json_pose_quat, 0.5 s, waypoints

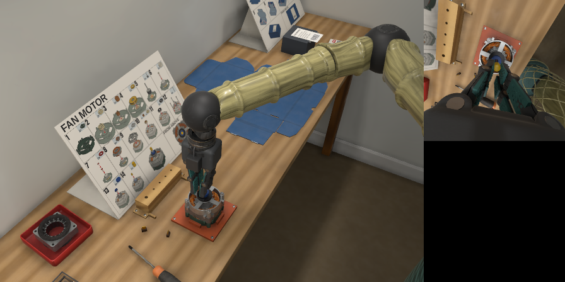R 639 -267 140, 1 1 -100, -100 -6 -1, 12. Camera 277 323 921, 36 -64 -68, -87 -50 0
{"arm": {"position": [0.639, -0.267, 0.140], "rotation": [0.007, -0.730, 0.684, -0.002], "gripper": 0.012}}

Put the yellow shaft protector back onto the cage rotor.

{"arm": {"position": [0.639, -0.267, 0.124], "rotation": [0.006, -0.730, 0.684, -0.003], "gripper": 0.000}}
